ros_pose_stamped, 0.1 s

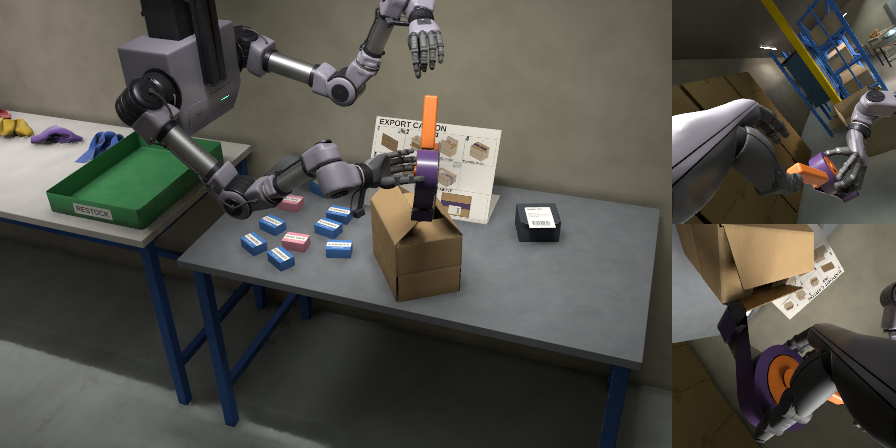R 718 -39 1200, 90 43 4, -40 85 -34, 96, tips 15 -15 122, 26 108 124, 5 104 125, -16 100 122, -39 97 106. L 655 111 1406, 25 -48 -84, -38 75 -54, 55, tips 15 -12 124, 24 -82 125, 5 -82 125, -14 -82 122, -35 -82 109. Base. Camera 1315 -1454 2043, -43 73 -54, 88 47 -7
right_pose: {position: {x: 0.7177, y: -0.0387, z: 1.1998}, orientation: {x: -0.270, y: 0.639, z: 0.035, w: 0.720}}
right_gripper: {position: 0.0960}
right_thumb: {thumb_x: 0.0152, thumb_y: -0.0146, thumb_z: 0.1220}
right_index: {index_x: 0.0261, index_y: 0.1075, index_z: 0.1236}
right_middle: {middle_x: 0.0050, middle_y: 0.1039, middle_z: 0.1254}
right_ring: {ring_x: -0.0155, ring_y: 0.1002, ring_z: 0.1223}
right_little: {little_x: -0.0387, little_y: 0.0973, little_z: 0.1057}
left_pose: {position: {x: 0.6553, y: 0.1108, z: 1.4055}, orientation: {x: -0.223, y: 0.933, z: -0.276, w: 0.068}}
left_gripper: {position: 0.0551}
left_thumb: {thumb_x: 0.0152, thumb_y: -0.0119, thumb_z: 0.1241}
left_index: {index_x: 0.0237, index_y: -0.0820, index_z: 0.1255}
left_middle: {middle_x: 0.0050, middle_y: -0.0819, middle_z: 0.1251}
left_ring: {ring_x: -0.0139, ring_y: -0.0823, ring_z: 0.1215}
left_little: {little_x: -0.0355, little_y: -0.0823, little_z: 0.1089}
base: {forward: 0.0000, left: 0.0000, turn_left: 0.000}

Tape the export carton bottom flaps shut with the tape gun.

right_pose: {position: {x: 0.7181, y: -0.0390, z: 1.2004}, orientation: {x: -0.269, y: 0.639, z: 0.036, w: 0.720}}
right_gripper: {position: 0.0906}
right_thumb: {thumb_x: 0.0168, thumb_y: 0.0282, thumb_z: 0.1260}
right_index: {index_x: 0.0261, index_y: 0.0835, index_z: 0.1286}
right_middle: {middle_x: 0.0050, middle_y: 0.0958, middle_z: 0.1258}
right_ring: {ring_x: -0.0176, ring_y: 0.0954, ring_z: 0.1232}
right_little: {little_x: -0.0393, little_y: 0.0984, little_z: 0.1045}
left_pose: {position: {x: 0.6635, y: 0.1096, z: 1.3966}, orientation: {x: -0.217, y: 0.933, z: -0.283, w: 0.058}}
left_gripper: {position: 0.0546}
left_thumb: {thumb_x: 0.0153, thumb_y: -0.0116, thumb_z: 0.1239}
left_index: {index_x: 0.0234, index_y: -0.0821, index_z: 0.1250}
left_middle: {middle_x: 0.0050, middle_y: -0.0818, middle_z: 0.1250}
left_ring: {ring_x: -0.0141, ring_y: -0.0825, ring_z: 0.1215}
base: {forward: 0.0001, left: 0.0000, turn_left: 0.000}
